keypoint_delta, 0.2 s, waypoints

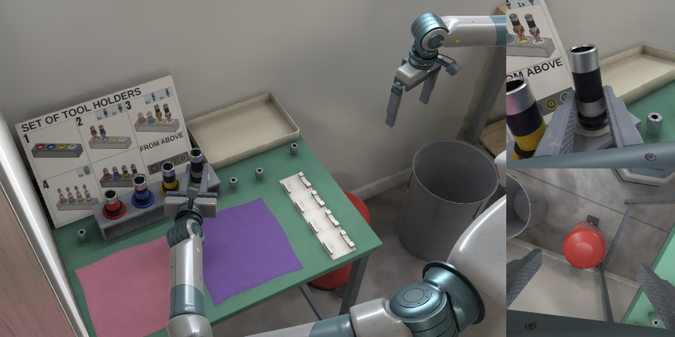R 429 1157 1177, 0 100 0, -77 0 -64, 128. L -138 1260 1044, 3 22 97, 100 0 -3, 34. Base. Camera 1366, 1 77 64, 100 -1 0

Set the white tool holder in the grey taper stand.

R500500500 L500500501516501499484501500 B500500500
